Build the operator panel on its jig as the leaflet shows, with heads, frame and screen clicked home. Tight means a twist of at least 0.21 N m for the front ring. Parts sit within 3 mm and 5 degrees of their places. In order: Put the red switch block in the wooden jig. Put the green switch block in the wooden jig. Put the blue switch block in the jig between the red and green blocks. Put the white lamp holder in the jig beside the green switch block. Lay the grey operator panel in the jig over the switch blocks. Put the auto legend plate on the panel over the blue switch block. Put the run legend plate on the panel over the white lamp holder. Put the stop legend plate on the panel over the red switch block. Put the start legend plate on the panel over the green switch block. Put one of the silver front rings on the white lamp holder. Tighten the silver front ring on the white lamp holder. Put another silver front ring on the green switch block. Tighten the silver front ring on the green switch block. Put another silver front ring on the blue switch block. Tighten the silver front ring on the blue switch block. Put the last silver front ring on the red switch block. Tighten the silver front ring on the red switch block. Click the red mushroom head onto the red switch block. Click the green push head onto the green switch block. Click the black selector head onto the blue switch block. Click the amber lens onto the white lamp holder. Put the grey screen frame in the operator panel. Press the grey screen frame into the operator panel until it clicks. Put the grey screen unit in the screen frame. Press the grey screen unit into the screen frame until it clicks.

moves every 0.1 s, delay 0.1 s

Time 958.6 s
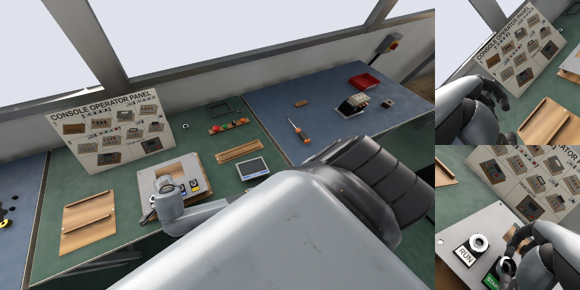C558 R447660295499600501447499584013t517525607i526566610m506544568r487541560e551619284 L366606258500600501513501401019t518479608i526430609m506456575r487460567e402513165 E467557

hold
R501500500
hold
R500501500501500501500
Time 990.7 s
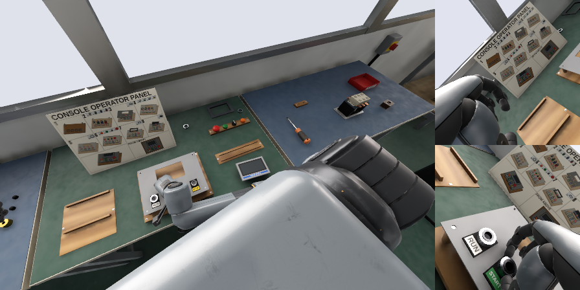C557 R447663296498600502422498563016t515524608i526568610m506545563r486542556e556617288 L366606258500600501513501401019t518479608i526430609m506456575r487460567e402513165 E467557

R499500500499448500500t502505500
R498500499499453500500i500499500e496459560
R498499499499472500500t501499500
Rt501506497i500492496m500500499r500500499
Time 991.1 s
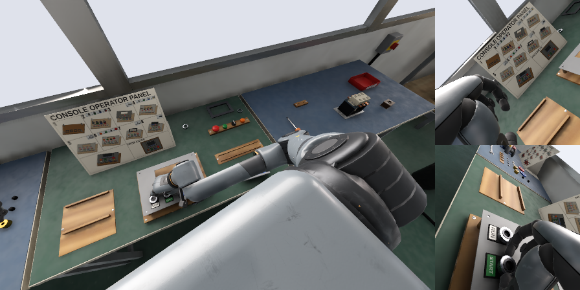C558 R446663295498600501400498498013t517527608i526569610m506544575r487540566e559603313 L366606258500600501513501401019t518479608i526430609m506456575r487460567e402513164 E467557

R500500500t501514494i499485493m500500497r500500497
R501500500499499500500t502519492i499483491
Rt501516494i499485493m500500497r500500497
Rt502518493i499483492m500500497r500500497
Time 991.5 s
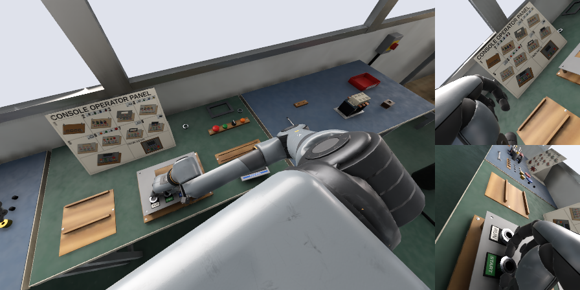C558 R446663295498600500400498495012t517527607i526567609m506544572r487541563e558600317 L366606258500600501513501401019t518479608i526430609m506456575r487460567e402513165 E467557

Ri499483491m500500497
Rt502519492i499482491m500500497r500500497
R500500501500502500500t502523489i498479488m500500497
R500500500500506500500t503523488i498478487m500500497r500501497
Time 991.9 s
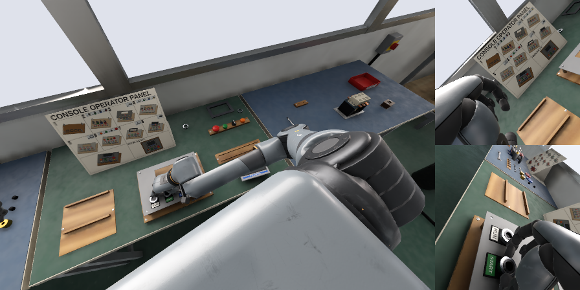C558 R446663295498600500400498495012t517527608i526567609m506544568r487541560e558600317 L366606258500600501513501401019t518479608i526430609m506456575r487460567e402513165 E467557

R500500501500513500500t503524488m500500497
R501500501500521500500m500500497r500501498
R501500501501529500500t506524488m500501498r500501499
R502500502501535500500
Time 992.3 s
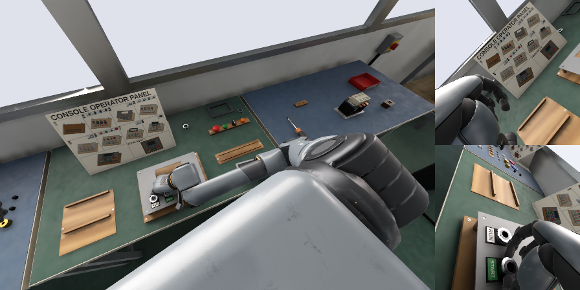C558 R446663295498600500402498520010t512528608i526566609m506544564r487542557e560606309 L366606258500600501513501401019t518479608i526430609m506456575r487460567e402513165 E467557

R502500502501538500500e493524456
R502500502501539499500
R503501502500538499500
R504501501500539500500
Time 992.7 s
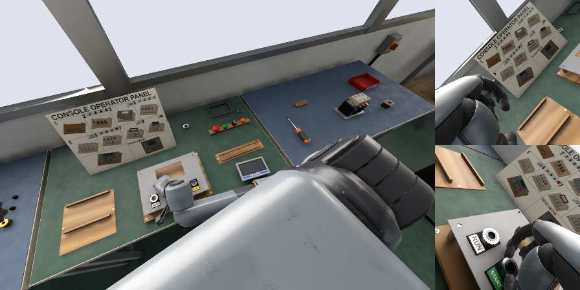C557 R446663295498600501428498569010t510529608i526566609m506545564r486542557e557616291 L366606258500600501513501401019t518479608i526430609m506456575r487460567e402513165 E467557

R504501501501529500500t512522488i498478487
R504501501501514499500
hold
hold
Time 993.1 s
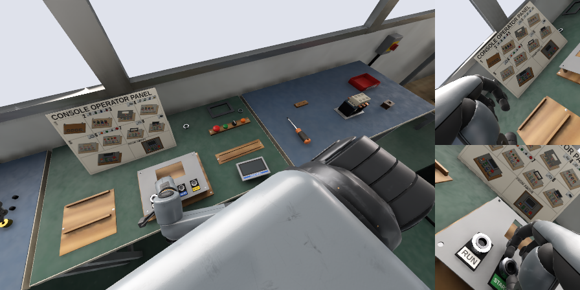C557 R447663295498600502453497588010t508529607i526566609m506545564r486542557e551621278 L366606258500600501513501401019t518479608i526430609m506456575r487460567e403513165 E467557

Rt513522489
Rt507511496i499489495
Rt500499500i500499500
Ri500501500
R504501501t499498500i500502500
